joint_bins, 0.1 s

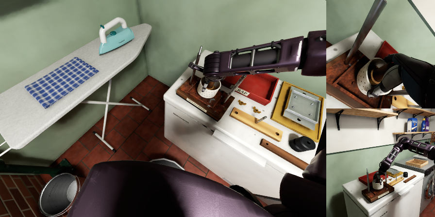R joints 109 23 -128 106 61 -69 118, 533 -89 119, -1 0 -100, 90 -43 0, 81, tips 14 -2 105, 18 97 99, 3 97 101, -11 94 100, -23 90 84. Torso joints 700. Base. Head 15 60. Camera 116 16 553, 47 13 -87, 27 -96 0

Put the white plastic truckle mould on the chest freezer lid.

130 130 128 128 130 128 125 226 128 128 128 128 128 128 128 128 128 128 128 128 128 128 128 128 128 128 128 128 128
